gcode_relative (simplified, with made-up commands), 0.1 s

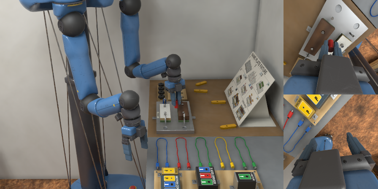R 475 -329 139, 13 -4 -99, -4 -100 4, 94. L 387 159 120, 8 0 -100, -53 -84 -4, 18. Base. Camera 1168 -1279 964, -51 74 -44, 83 56 -3

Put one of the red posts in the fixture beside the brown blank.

T2 G91 G1 X17.3 Y-12.3 Z2.4 A-0.2 B0.2 C0.7 S8.4
